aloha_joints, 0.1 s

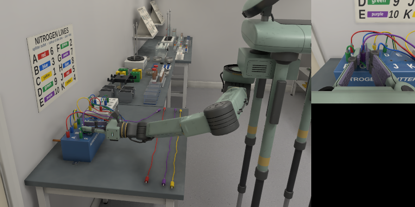R joints -80 97 116 117 35 -44 52, 842 184 889, 100 1 0, 1 -100 -1, 12. Torso joints 597. Base. Camera 417 1201 1443, 12 -91 -38, -99 -14 1
[-1.395, 1.699, 2.016, 2.047, 0.609, -0.776, 0.903, 0.10, 0.597, 0.000, 0.000, 0.000]

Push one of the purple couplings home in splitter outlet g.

[-1.389, 1.764, 2.020, 2.066, 0.530, -0.757, 0.895, 0.00, 0.594, 0.000, 0.000, 0.000]
